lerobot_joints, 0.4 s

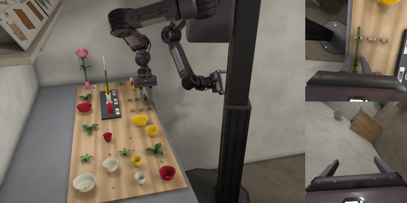R joints 37 13 -142 81 -79 14 -167, -102 -291 883, -82 -55 -18, -21 57 -79, 110. L joints 78 4 -120 93 -69 -10 111, 329 27 910, -6 16 -98, 93 36 0, 30. Torso joints 904. Base. Camera 71 1252 1552, 16 -87 -46, -99 -16 -4
{"right_j1.pos": 36.6, "right_j2.pos": 13.3, "right_j3.pos": -141.9, "right_j4.pos": 81.4, "right_j5.pos": -78.7, "right_j6.pos": 14.0, "right_j7.pos": -166.8, "right_grip.pos": 100, "left_j1.pos": 78.3, "left_j2.pos": 3.9, "left_j3.pos": -120.2, "left_j4.pos": 92.6, "left_j5.pos": -68.9, "left_j6.pos": -9.5, "left_j7.pos": 111.1, "left_grip.pos": 27, "t1.pos": 904.4, "forward.pos": 0.0, "left.pos": 0.0, "turn_left.pos": 0.0}

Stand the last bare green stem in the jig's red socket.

{"right_j1.pos": 36.6, "right_j2.pos": 13.3, "right_j3.pos": -141.9, "right_j4.pos": 81.4, "right_j5.pos": -78.7, "right_j6.pos": 14.0, "right_j7.pos": -166.8, "right_grip.pos": 100, "left_j1.pos": 78.3, "left_j2.pos": 3.6, "left_j3.pos": -120.3, "left_j4.pos": 92.6, "left_j5.pos": -69.1, "left_j6.pos": -9.7, "left_j7.pos": 111.4, "left_grip.pos": 0, "t1.pos": 904.4, "forward.pos": -0.2, "left.pos": -0.1, "turn_left.pos": 0.0}
